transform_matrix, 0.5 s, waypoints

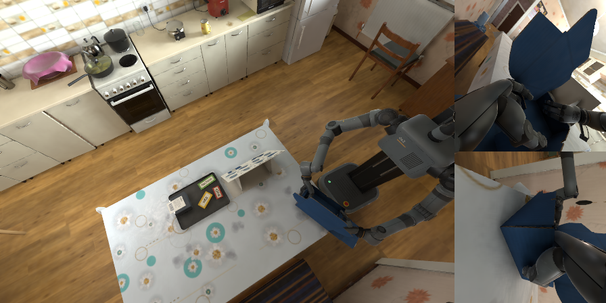R 673 -67 38, 70 25 -66, -34 94 0, 4, tips 18 36 123, 24 56 123, 6 58 123, -14 58 121. L 568 126 78, 2 -99 -11, -99 -4 10, 51, tips 17 0 123, 28 -91 125, 6 -44 75, -13 -40 67. Base. Camera 1182 35 1403, -13 -43 -89, -90 42 -7
right matrix: -0.624 -0.343 0.702 0.673 -0.230 0.939 0.254 -0.067 -0.747 -0.002 -0.665 0.038; gripper: 0.004; thumb: 0.018 0.036 0.123; index: 0.024 0.056 0.123; middle: 0.006 0.058 0.123; ring: -0.014 0.058 0.121
left matrix: 0.107 -0.994 0.025 0.568 -0.111 -0.037 -0.993 0.126 0.988 0.104 -0.114 0.078; gripper: 0.051; thumb: 0.017 0.000 0.123; index: 0.028 -0.091 0.125; middle: 0.006 -0.044 0.075; ring: -0.013 -0.040 0.067
base: 0.000 0.000 0.000

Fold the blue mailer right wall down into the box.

right matrix: -0.629 -0.265 0.731 0.654 -0.171 0.964 0.202 -0.076 -0.758 0.002 -0.652 0.038; gripper: 0.000; thumb: 0.021 0.064 0.110; index: 0.023 0.042 0.117; middle: 0.006 0.051 0.120; ring: -0.014 0.053 0.119
left matrix: 0.109 -0.992 -0.066 0.566 -0.119 0.052 -0.991 0.126 0.987 0.116 -0.113 0.075; gripper: 0.052; thumb: 0.016 -0.001 0.123; index: 0.028 -0.093 0.125
